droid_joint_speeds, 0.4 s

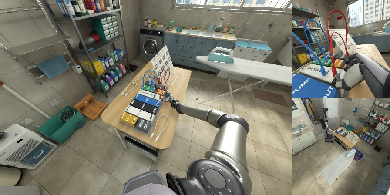R joints 63 67 79 81 -68 22 43, 604 -321 865, 63 62 -47, 74 -66 13, 14, tips 15 21 90, 15 58 91, 5 37 62, -9 34 55. Torso joints 794. Base. Head -18 48. Camera 126 -27 1465, 64 -21 -74, -31 -95 0

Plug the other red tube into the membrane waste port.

[0.28, -0.10, -0.20, -0.10, 0.61, -0.43, -0.26, 0.82, 0.000, 0.000, 0.000, 0.000, 0.000, 0.000, 0.000, 0.000, 0.000, 0.000, 0.000, 0.000, 0.000, 0.000, 0.000, 0.000, 0.00, 0.00]
